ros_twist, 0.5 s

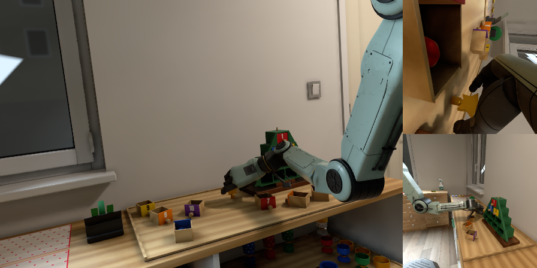R 441 -573 45, 46 -66 -59, 83 55 3, 41, tips 20 15 149, 20 98 150, 8 52 89, -13 49 79. Base. Camera 372 508 391, 16 -98 -10, -98 -15 -10

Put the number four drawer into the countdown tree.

twist: {linear: {x: 0.000, y: -0.001, z: 0.039}, angular: {x: 0.00, y: 0.00, z: 0.00}}
gripper: {position: 0.042}
thumb: {thumb_x: 0.000, thumb_y: 0.000, thumb_z: 0.000}
index: {index_x: 0.000, index_y: 0.000, index_z: 0.000}
middle: {middle_x: 0.000, middle_y: -0.001, middle_z: 0.003}
ring: {ring_x: 0.000, ring_y: 0.000, ring_z: 0.000}
cmd_vel: {linear: {x: 0.000, y: 0.000}, angular: {z: 0.000}}
